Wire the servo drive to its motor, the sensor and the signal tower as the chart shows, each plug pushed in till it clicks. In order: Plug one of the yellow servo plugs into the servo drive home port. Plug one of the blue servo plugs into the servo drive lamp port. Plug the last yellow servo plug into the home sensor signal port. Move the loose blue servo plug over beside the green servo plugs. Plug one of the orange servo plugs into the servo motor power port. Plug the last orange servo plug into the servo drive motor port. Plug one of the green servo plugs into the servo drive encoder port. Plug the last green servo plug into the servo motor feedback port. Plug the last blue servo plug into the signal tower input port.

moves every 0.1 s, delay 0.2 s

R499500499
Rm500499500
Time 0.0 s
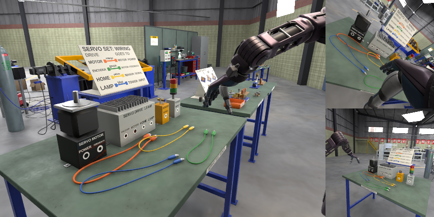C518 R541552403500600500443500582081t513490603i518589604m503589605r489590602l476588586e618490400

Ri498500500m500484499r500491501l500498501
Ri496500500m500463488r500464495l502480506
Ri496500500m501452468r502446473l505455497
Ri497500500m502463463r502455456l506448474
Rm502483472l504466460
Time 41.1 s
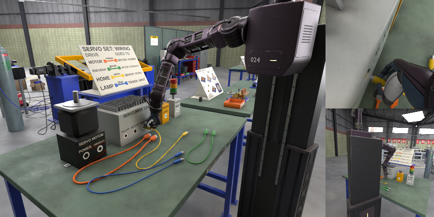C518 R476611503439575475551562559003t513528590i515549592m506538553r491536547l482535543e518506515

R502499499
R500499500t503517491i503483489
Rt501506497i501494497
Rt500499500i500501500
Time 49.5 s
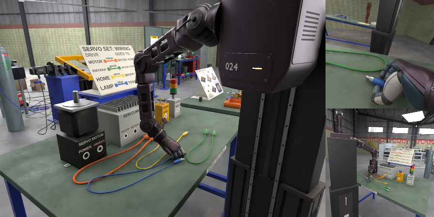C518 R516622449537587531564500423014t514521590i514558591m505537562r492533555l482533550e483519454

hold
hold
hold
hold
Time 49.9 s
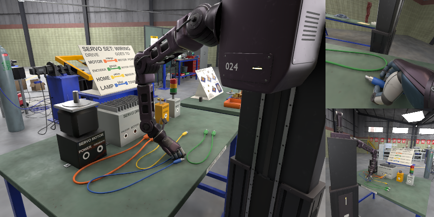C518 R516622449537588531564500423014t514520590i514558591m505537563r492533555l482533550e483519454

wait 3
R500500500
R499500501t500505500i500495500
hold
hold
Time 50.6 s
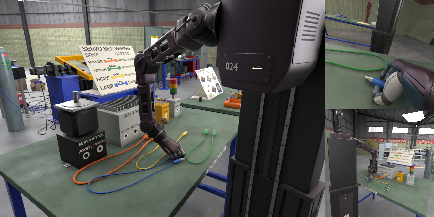C518 R516622450537588531564500423014t514521590i514558591m505537563r492533555l482533550e483519454

Rt500498500i501495500
Ri501495500
hold
Ri500495500
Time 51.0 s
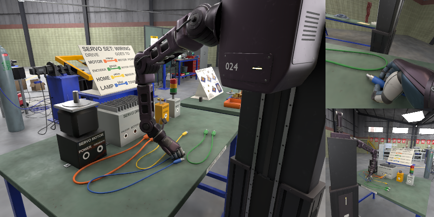C518 R515622450537588531564500423009t514523591i515552591m505537563r492533555l482533550e483519454

Ri500495500
Ri500495500
Rt500501500i500499500
Rt501506498i501497497m500500498r500501499l501500499
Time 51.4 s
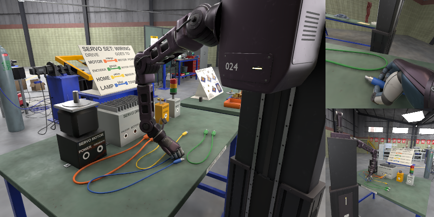C518 R515622450537588531564500423008t514521591i515547592m505537563r492533555l482533550e483519454

Rt501510496i502493495m500500497r500500498l501500498
R500498499t501512495i502490493r500500497
R500493499t501509496m500500497l501500498
R500486499t501510496i501487493m500500497r500500498l501500498
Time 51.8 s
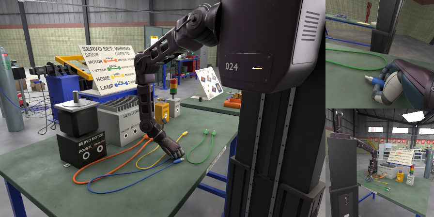C518 R515622450537588531564500423005t514524590i517548592m505537560r492533554l482533549e483519454

R500478498r500500498
R500474498m500500497r500500498l500500498
R501475499
R501480499m500500497r500500498l500500498
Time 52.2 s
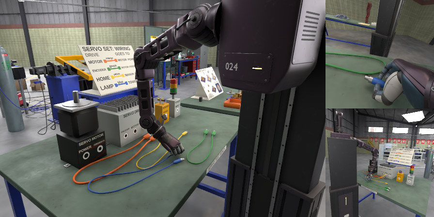C518 R515616450537588531564500423005t514525591i516547592m505537557r492533552l483533547e482515456

R500488499
R500495499
Ri502488492m500501498r500501498l500501498
hold
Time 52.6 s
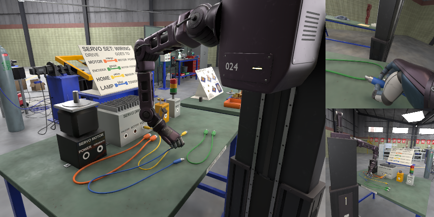C518 R515610450537588531564500423005t514525591i515547592m505537554r492533550l482533545e483507459

hold
hold
Rr499501499l500501499
hold
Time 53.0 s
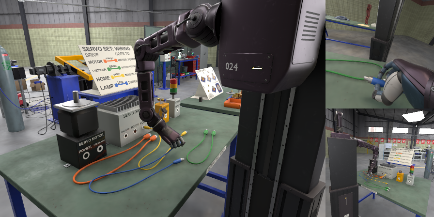C518 R515610450537588531564500423005t514525591i518547593m505538553r492534548l482534543e483507459

hold
R501496504503497501500t502514492i501484489r500501500
R502490513507493502500t503515492i501484488
R502485524512488505500t503517491i502482488r500501500
R502483532514484507500
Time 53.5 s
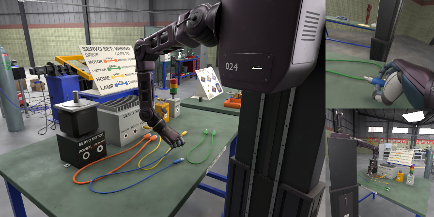C518 R515609450536587532565501424005t514525591i517547593m505538553r491535547l482535543e483507459

R500484535513480509500
R497488535510477510500
R494493532507475509500
R492498529503474508500
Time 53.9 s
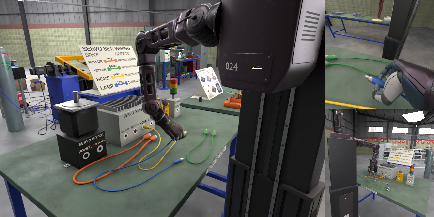C518 R516603463521583552578518440005t515525591i515547593m505538553r491536547l482535542e484499462

R491501527501472507500
R490502526499472506500
R490503526498472505500
R490503526498473505500
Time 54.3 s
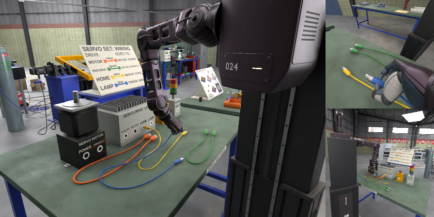C518 R512602476489580559592531475005t515525591i515547593m505538553r491536547l482535542e485496463

R490503526498473505500
R490503527497472505500
R489503527496472505500
R489503527496473504500
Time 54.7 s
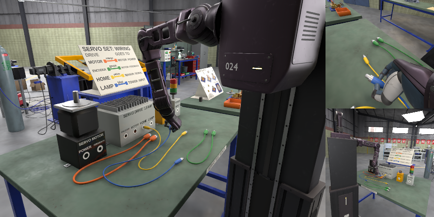C518 R508604485467580550593536503005t515525591i515547593m505538553r491536547l482535542e486496463

R489503526496473504500
R489503526496472503500
R489503527496472503500
R488503527495472502500
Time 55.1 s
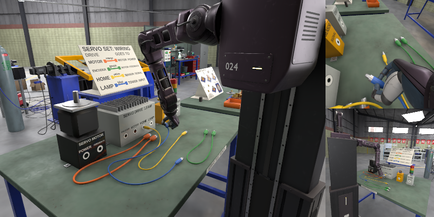C518 R503605496448580530584542534005t516525591i515546593m505538553r491536547l482535542e487498464

R489502523495475502500
R491502519496480501500
R494501511497487501500
R497500504499493500500
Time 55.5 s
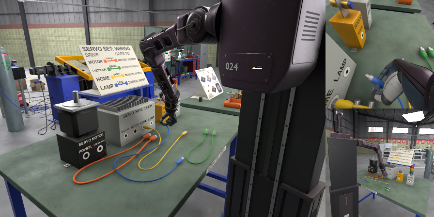C518 R498606507439579501564548560005t516525591i515546593m505538553r491536547l482535542e489505464

R499499500
hold
hold
R500500498
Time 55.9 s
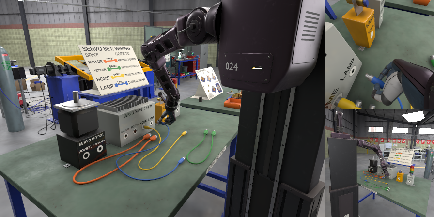C518 R497607509439579494558550565005t516525591i515546593m505538553r491536547l482535542e489506464

hold
Rt500517491i504482486
hold
hold
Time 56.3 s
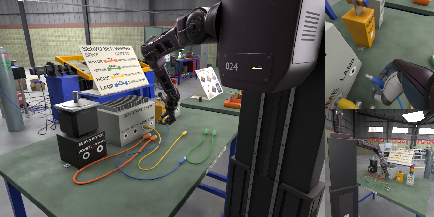C518 R497607509439579494558550565005t516525591i515546593m505538553r491536547l482535542e489506464

hold
hold
hold
R497501502499496499500
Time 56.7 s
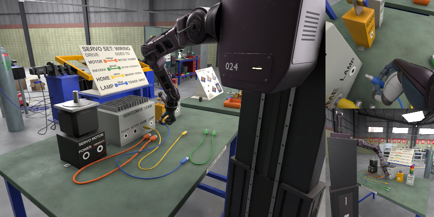C518 R497607509439579494558550565005t515525591i516547593m505538553r491536547l482535542e489506464

R493504507498491497500
R489508512497486496500
R487509514496485495500
R488507511497488496500
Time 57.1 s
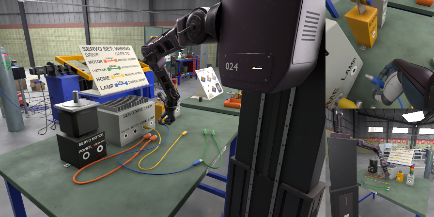C518 R496608510440580490555550567005t515525591i516547593m505538553r491536547l482535542e490508464

R490502507499494497500
R494500503
hold
hold
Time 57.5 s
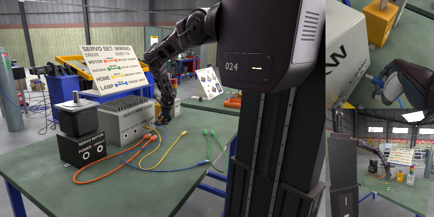C518 R491611515447582478547550573005t515525591i516547593m505538553r491536547l482535542e492513464

hold
hold
hold
hold
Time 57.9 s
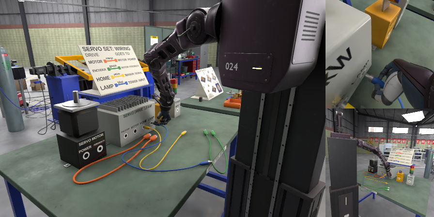C518 R491611515447582478547550573005t515525591i516547593m505538553r491536547l482535542e492514463

hold
hold
hold
hold
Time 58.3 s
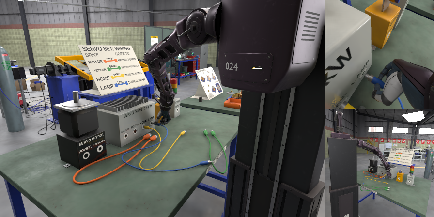C518 R491611515447582478547550573005t515525591i516547593m505538553r491536547l482535542e492514463

R499498498498501498500
R498498499497502496500
R496498501498501496500
R495499502
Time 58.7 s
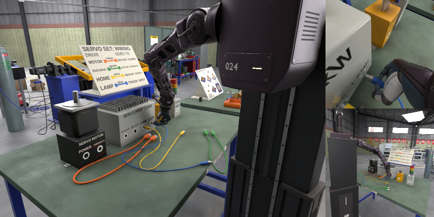C518 R491611515448583477548550572005t515525591i516547593m505538553r491536547l482535542e492513463

R495499502
R496499501
hold
R498498499
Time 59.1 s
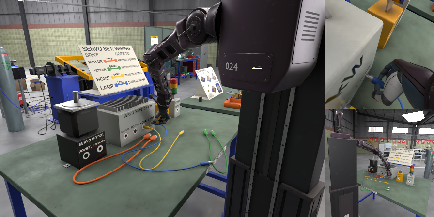C518 R489611517451584476550550571005t515525591i516547593m505538553r491536547l482535542e492514463

Rt500516492
hold
hold
hold
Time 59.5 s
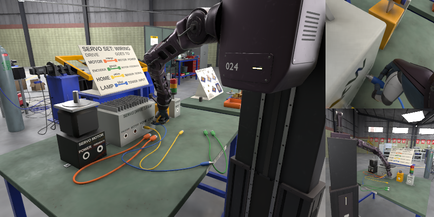C518 R489611517451584476550550571005t515525591i516547593m505538553r491536547l482535542e492514463

hold
hold
hold
hold
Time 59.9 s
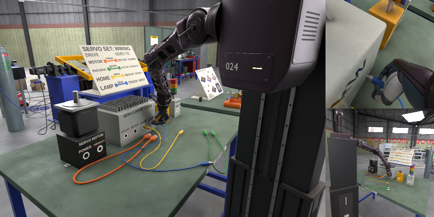C518 R489611517451584476550550571005t515525591i516547593m505538553r491536547l482535542e492514463

hold
hold
R497499499500501500500t501519490i505479482
R494499500500502500500t501522488i506477480
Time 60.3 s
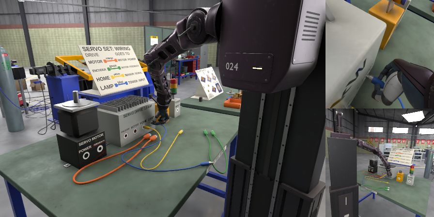C518 R489611517451584476550550571005t515525591i516547593m505538553r491536547l482535542e492514463

R493498501500503500500t501522487i506477479
R492498501
R491498501500502501500
R490498502501502501500
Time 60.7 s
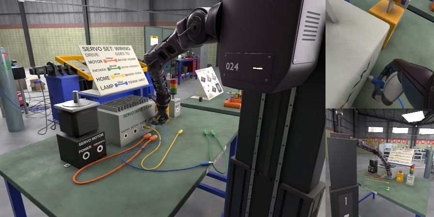C518 R488611517451584477553550569005t514525591i515547593m505538553r491536547l482535542e492515463

R489498503
R489498503
R490498502500501501500
hold
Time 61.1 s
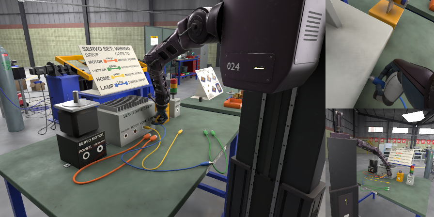C518 R487611518450584479554549568004t511526591i515547593m505538553r491536547l482535542e492515463

R492497501t506520489i506476478
hold
hold
hold
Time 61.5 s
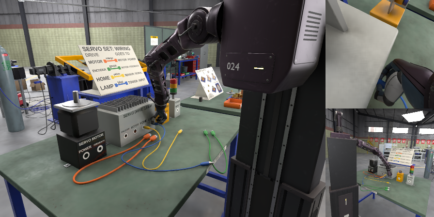C518 R486611519450584479555550567004t510526591i515548593m505538553r491536547l482535542e492516463

hold
R497498499501498500500
R500498498501496500500t507520489
R503499497500495501500
R505499496500496501500
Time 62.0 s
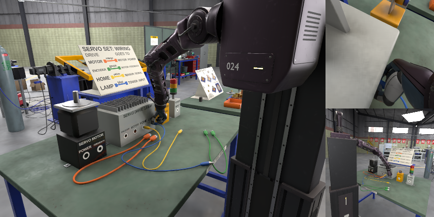C518 R486611519450584479554550568004t510526591i515548593m505538553r491536547l482535542e492516463

R505499496500497500500
hold
R501498498
R499498499t503517492i504480484
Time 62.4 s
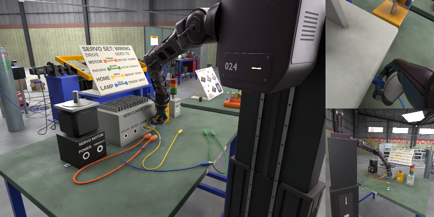C518 R486611518450584476550550571005t513525591i516547593m505538553r491536547l482535542e492515463

Rt501506498i501492496
Rt500499500i500501500
Rt500497500i500503500
Rt500494501i500505500
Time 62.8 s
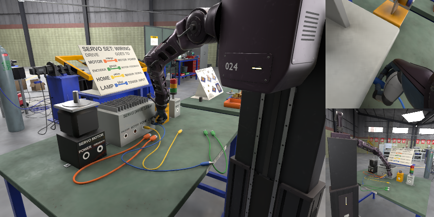C518 R486611518451584476550550571005t513525591i515547593m505538553r491536547l482535542e493516463

Rt500490499i499514498m500499504r500500501l500500502
Rt500493499i498512498m500500505r500498505l500499503
Rt501499498i499507498m500500506r500499504l501498505
Rt501503499m500500505l500499503
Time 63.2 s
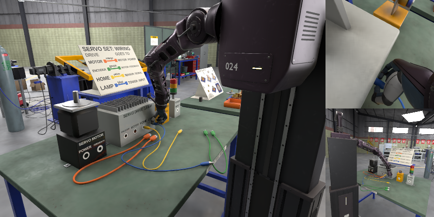C518 R486611518451584476550550571017t513517591i515557593m505537554r491536548l482535543e493516463

Rt501503500i500499500m500499504r500500502
Ri500499500m500499503l500500501
Rr500500502
Rm500500501l500500501
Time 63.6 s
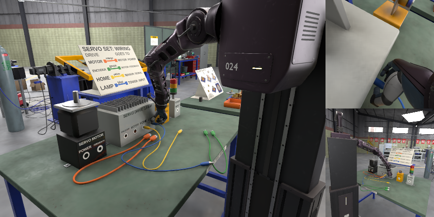C518 R486611518451584476550550571018t514518590i514561591m505537560r492535552l482533547e493516463

Rr500500502l500500501
Rl500500501
Rl501500501
R500499498r500500501l501500501
hold
Rl500500501
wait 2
R502492497
R504485495
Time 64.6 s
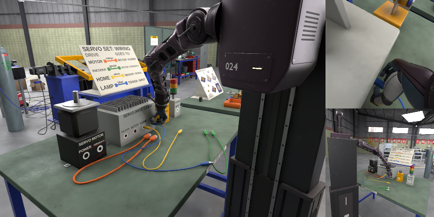C518 R486611518451584476550550571017t514519591i514560591m505536562r492534555l482533550e493516463

R510478491
R515475487
R518477485
R518483486
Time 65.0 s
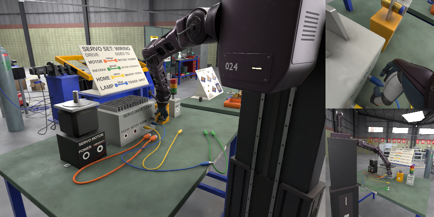C518 R489605517451584477550549571017t514519591i514560591m505536562r492534555l482533550e491510464

R512491490
R506496495
hold
hold
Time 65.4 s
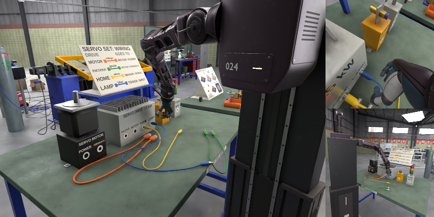C518 R494600513451584476550550571017t514519591i514560591m505536562r492534555l482533550e489500465

hold
R497495486504498499500
R494491472507495498500
R491488461509494497500
R492488457509493496500e492469495
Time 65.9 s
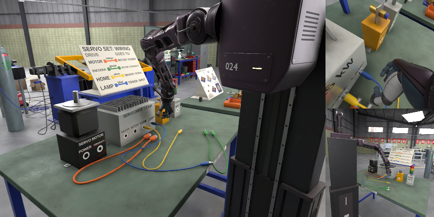C518 R494599512451584477550548572017t514519591i514560591m505536562r492534555l482533550e489499465

R491487454510492496500e488475491
R490486449512490496500e487479489
R489486446514489496500
R491486450513490496500
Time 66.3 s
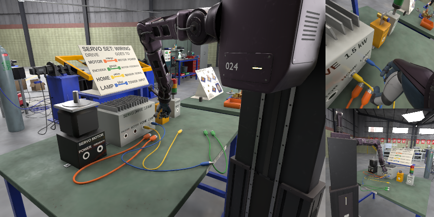C518 R491595497456589484545537581017t514519591i514560591m505536562r492534555l482533550e485486463

R493489461510492497500
R496494478506496498500
R498498492
hold
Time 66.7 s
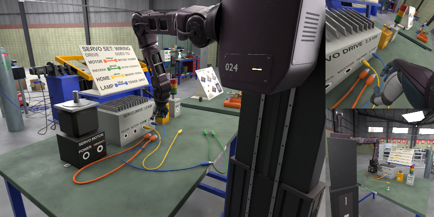C518 R487589477463593494535519592017t514519591i514560591m505536562r492534555l482533550e481481460

hold
hold
R500499498
B499500500
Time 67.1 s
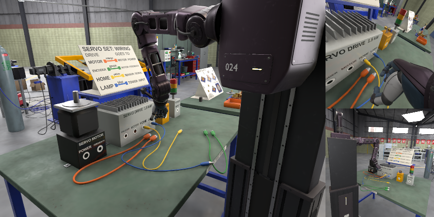C518 R487589477464593495535518592017t514519591i514560591m505536562r492534555l482533550e481481459

B491497500
B477491500
B463486500
B454484500
B451483500
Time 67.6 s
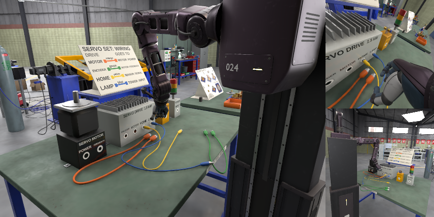C518 R488589479464593496535517592017t514519591i514560591m505536562r492534555l482533550e484481463

R502499499 B455484500
B466488500
B481493500
hold
